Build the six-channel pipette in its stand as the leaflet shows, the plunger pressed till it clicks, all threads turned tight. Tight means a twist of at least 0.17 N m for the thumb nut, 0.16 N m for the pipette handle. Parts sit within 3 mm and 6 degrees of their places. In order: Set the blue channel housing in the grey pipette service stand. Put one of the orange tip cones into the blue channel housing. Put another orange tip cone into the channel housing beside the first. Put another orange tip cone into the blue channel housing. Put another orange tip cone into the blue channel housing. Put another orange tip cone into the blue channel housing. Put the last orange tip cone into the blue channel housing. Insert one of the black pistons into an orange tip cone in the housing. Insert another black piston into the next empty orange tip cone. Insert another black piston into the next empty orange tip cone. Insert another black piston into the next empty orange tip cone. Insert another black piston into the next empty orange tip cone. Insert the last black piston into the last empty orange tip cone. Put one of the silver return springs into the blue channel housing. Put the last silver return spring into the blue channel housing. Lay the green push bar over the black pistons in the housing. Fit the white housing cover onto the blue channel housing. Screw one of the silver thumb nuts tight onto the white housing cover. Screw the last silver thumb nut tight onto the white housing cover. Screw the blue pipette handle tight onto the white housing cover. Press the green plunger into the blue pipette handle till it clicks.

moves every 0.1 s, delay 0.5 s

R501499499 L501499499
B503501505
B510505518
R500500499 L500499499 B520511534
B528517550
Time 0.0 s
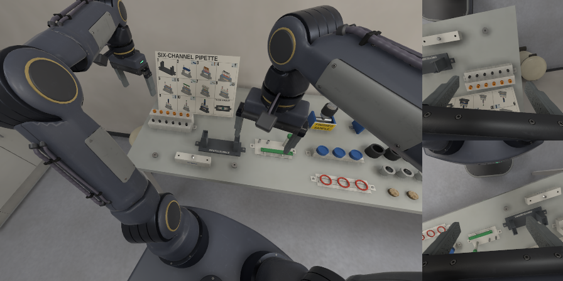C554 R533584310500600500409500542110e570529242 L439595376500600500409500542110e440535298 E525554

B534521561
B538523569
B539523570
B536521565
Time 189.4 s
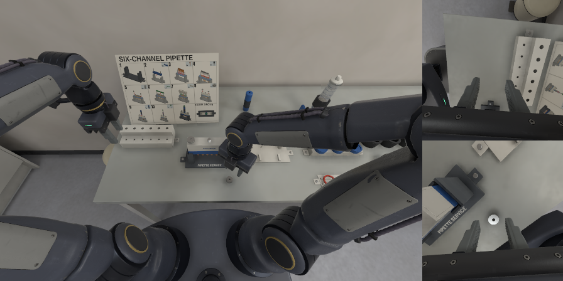C556 R522640314500600500580499440042e570531277 L426610332500600500500500600042e415535256 E494555

R498523495
R499520497
R500513499
R501506499
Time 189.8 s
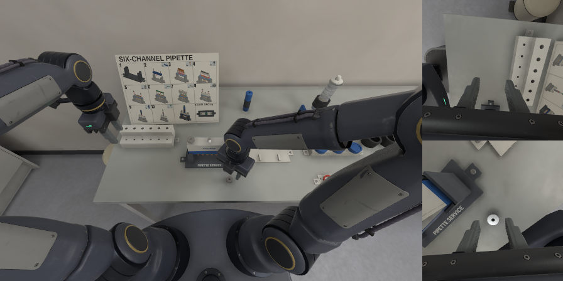C556 R521645312500600500580499440042e568532279 L426610332500600500500500600042e415535256 E494555

hold
hold
R500499500500500500475
hold
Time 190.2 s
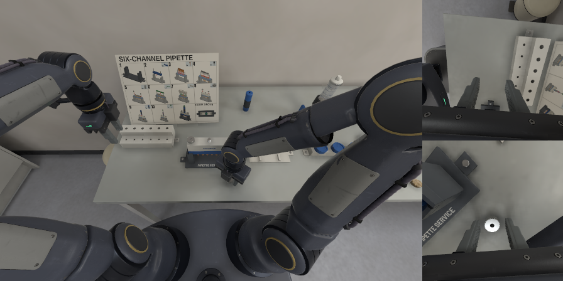C556 R520654311500600499580499440042e562533287 L426610332500600500500500600042e415535256 E494555

hold
hold
hold
hold
hold
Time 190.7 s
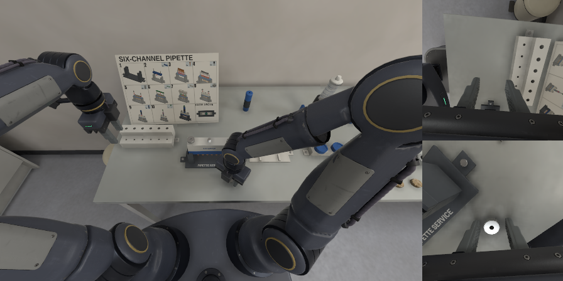C556 R520655311500600499580499440042e561533289 L426610332500600500500500600042e415535256 E494555

hold
R500498499500500501493
R500487500
R500474501
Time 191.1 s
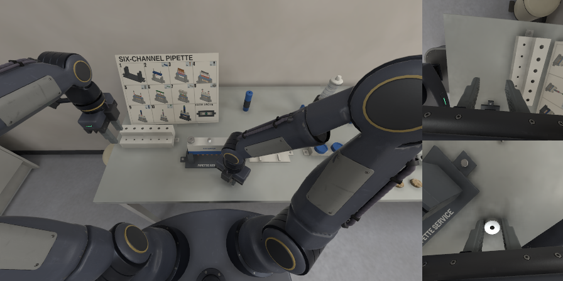C556 R520655311500600499580499440024e561533289 L426610332500600500500500600042e415535256 E494555

R500461506500497500500
R499454512500493500500
R498451519500488500500
R497450523500485499500
R497449525500484499500
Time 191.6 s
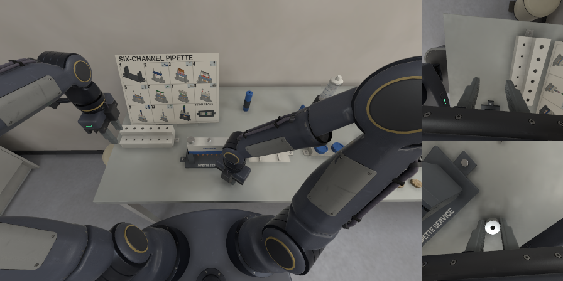C556 R520653311500600499580500440024e562533287 L426610332500600500500500600042e415535256 E494555

R497450526500484500500
R498453525500485500500
R498459522500486500500
R498471520501486500500
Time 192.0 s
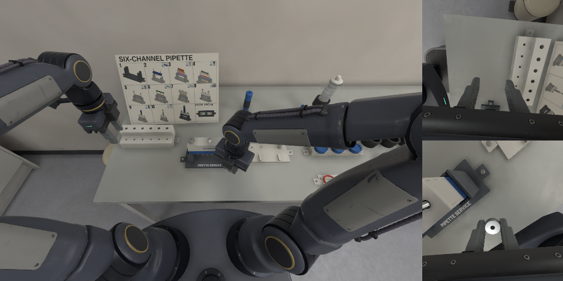C556 R520635316499600500585500447024e570532277 L426610332500600500500500600042e415535256 E494555

R498488516501488500500
R499506511500493500500
R499518506
R500523502
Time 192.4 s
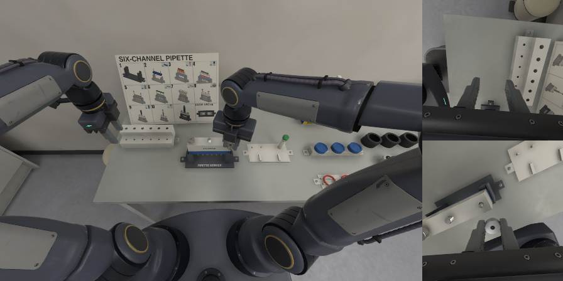C556 R518615327500600499595500468024e572532275 L426610332500600500500500600042e415535256 E494555

R500521500
R500512499
hold
hold
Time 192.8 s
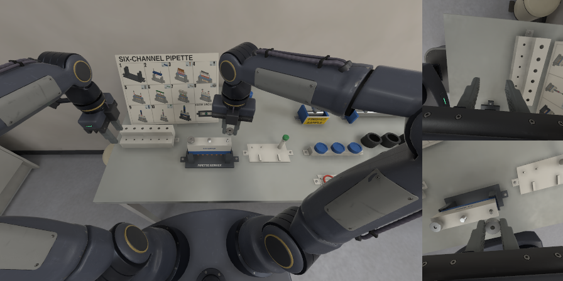C556 R517608333500600500599500483024e570532279 L426610332500600500500500600042e415535256 E494555

hold
R501500498
R501502498
R500504498
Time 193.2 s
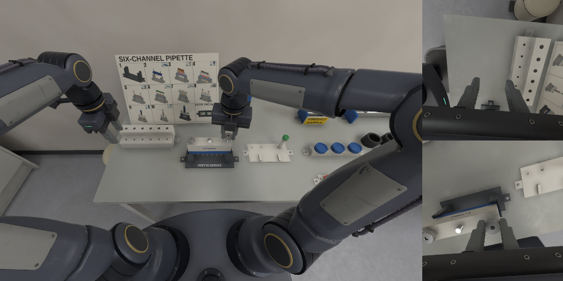C556 R517617334500600499599500484024e569532281 L426610332500600500500500600042e415535256 E494555

R500505499
hold
R501501499
hold
hold
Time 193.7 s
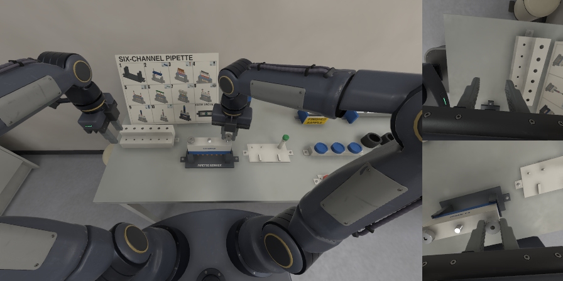C556 R517617334500600499599500484024e569532281 L426610332500600500500500600042e415535256 E494555

R501503499
R501506499500503500500e496499500
R501505499500523500500
R501502499500544499500
R501502499500555500500
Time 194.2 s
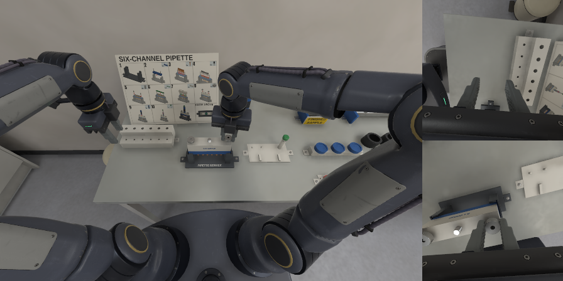C556 R517619334500600499599500484024e569532282 L426610332500600500500500600042e415535256 E494555

R501502499500557500500
R501502499500557499500
R501502499500558499500
R501502499500559500500
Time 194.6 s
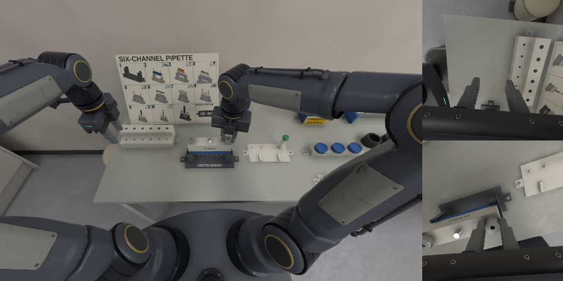C556 R517620334500600500596500472024e568532282 L426610332500600500500500600042e415535256 E494555

R501502499500558500500
R501502499500558500500
R501502499500558500500
R501502499500558500500
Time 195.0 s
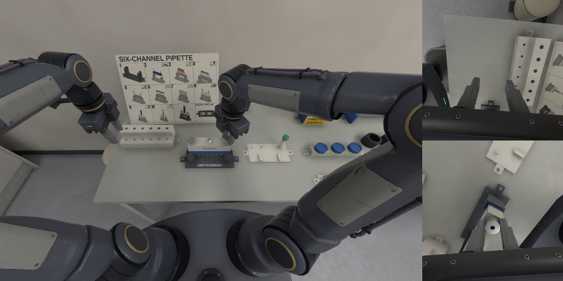C556 R517620334500600500547500412024e566532281 L426610332500600500500500600042e415535256 E494555

R501502499499559500500
R501502499499558500500
R501502499500558500500e491498496
R501502499500557500500
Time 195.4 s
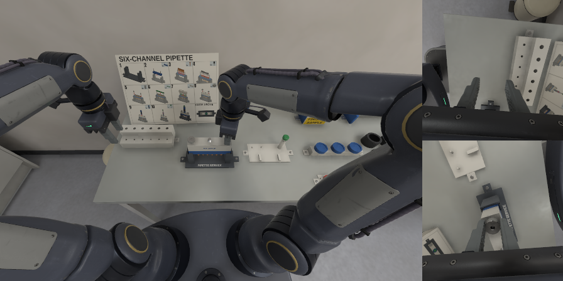C556 R517620334500600500467500406024e565531280 L426610332500600500500500600042e415535256 E494555

R501502499500558500500
R501502499500559499500
R501502499500559499504
R501502499500558500500
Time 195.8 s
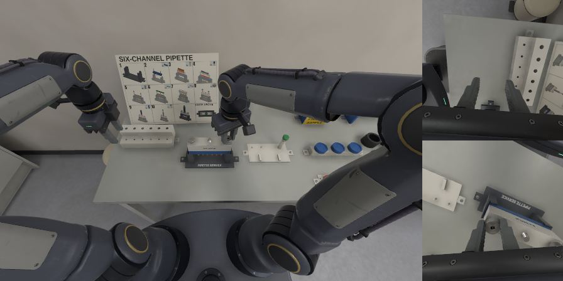C556 R517620334500600499408500462024e563531279 L426610332500600500500500600042e415535256 E494555

R501502499500557500500
R501502499500558500500
R501502499500557500500
R501502499500557500500
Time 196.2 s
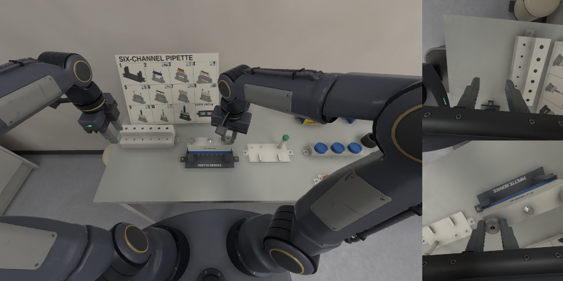C556 R517620334500600500409500541024e560530277 L426610332500600500500500600042e415535256 E494555

R501502499500554500510
R501502499500535500508
R501500499500511500500
R501498499500479500500
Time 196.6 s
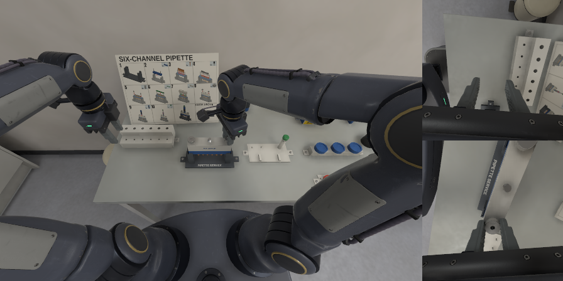C556 R517620334500600500469500595024e558529275 L426610332500600500500500600042e415535256 E494555

R500497499500455500500
R500498499500443500500
R501499499500442500500
R501499499500440500500
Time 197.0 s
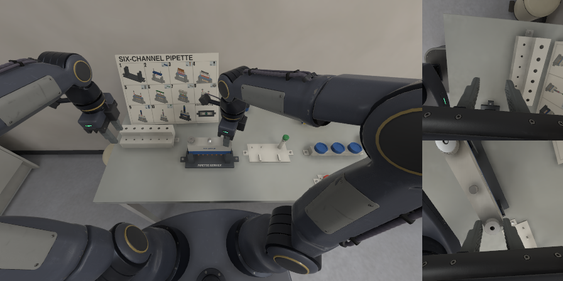C556 R517621334500600500535500594034e555529274 L426610332500600500500500600042e415535256 E494555

R500499499500442501500
R500499499500441501500
R501500499500442500500
R501500499500441500500
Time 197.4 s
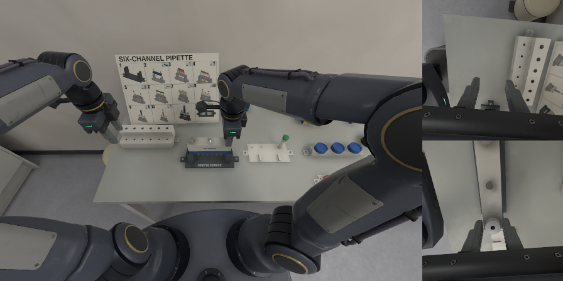C556 R517620334500600500488500599032e557529275 L426610332500600500500500600042e415535256 E494555

R500500499500441500500
R500499499500442500500
R500499499500441500500e502501501
R501499500500442501500
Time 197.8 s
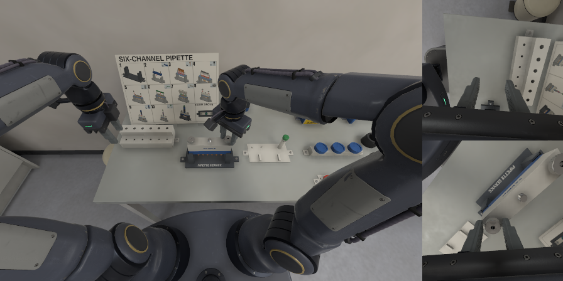C556 R517620334500600500424500565032e560530277 L426610332500600500500500600042e415535256 E494555

R500500500500442501500
R501500499501442500500
R500500499501441500500
R500499499500441500500
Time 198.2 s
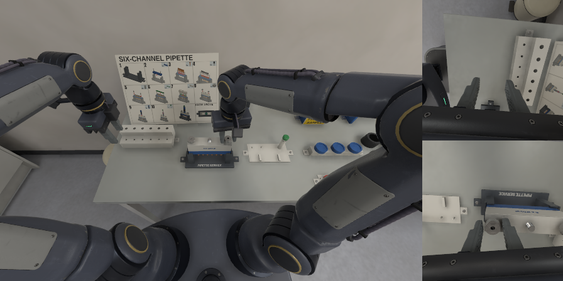C556 R517620334500600499403500475032e562530278 L426610332500600500500500600042e415535256 E494555

R501499499500441500500
R501500499500442500500
R501500499500440500500
R500500499500441500500
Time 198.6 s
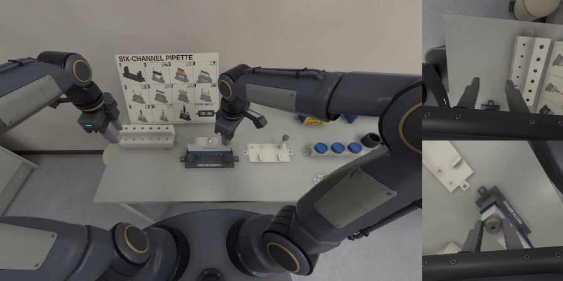C556 R517620334500600500454500411032e564531279 L426610332500600500500500600042e415535256 E494555

R500499499500442501500
R500499499500442501500
R501499499500442500500
R500500499501441500500
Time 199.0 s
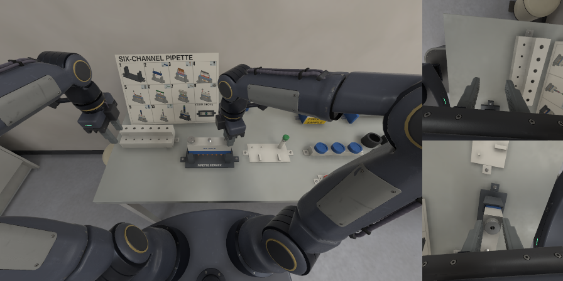C556 R517620334500600500536500407032e566532280 L426610332500600500500500600042e415535256 E494555

R500500500501446501487
R500499499500464500500
R501499499
R500500499500498500500
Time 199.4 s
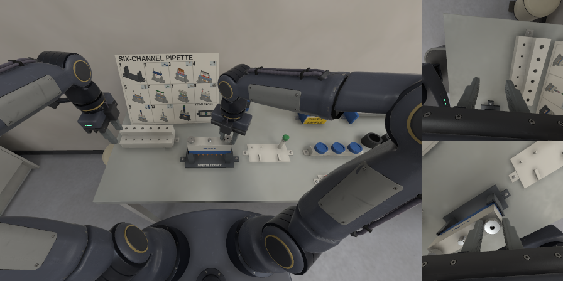C556 R517620334500600499594500465032e568532282 L426610332500600500500500600042e415535256 E494555

hold
hold
hold
hold
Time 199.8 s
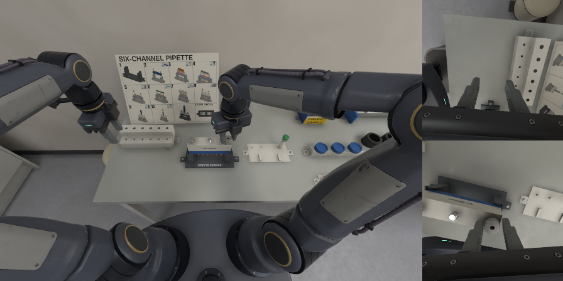C556 R517620334500600500594500535032e569533283 L426610332500600500500500600042e415535256 E494555

R501500499500523500500e496497497
R501501499500547500500
R501501499500558500500
R501501500500558500500
R501501500500559500500
R501501499500558500500
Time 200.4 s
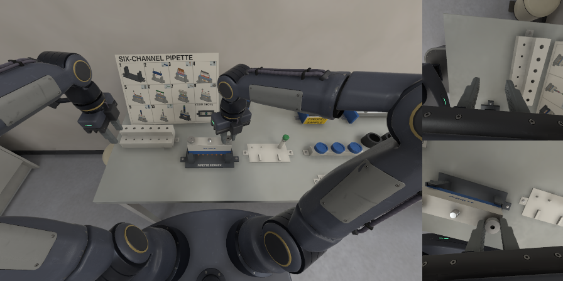C556 R517620334500600500593500537024e569533283 L426610332500600500500500600042e415535256 E494555

R501501499500559499500
R501501499500559499500
R501501499500559500500
R501501499500558500500
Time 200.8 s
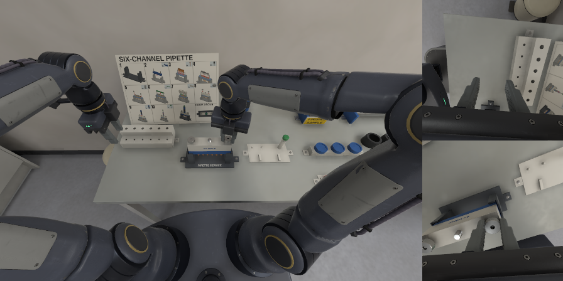C556 R517620334500600500593500464024e567532282 L426610332500600500500500600042e415535256 E494555

R501501499500558500500
R501501499500559500500
R501501499500559500500
R501501499499560500500
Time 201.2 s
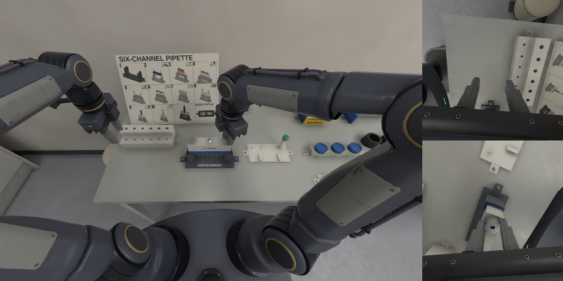C556 R517620334500600500535500406024e566532281 L426610332500600500500500600042e415535256 E494555

R501500499499559500500
R501500499500558500500e492498496
R501500499500558500500
R501500499500560500500
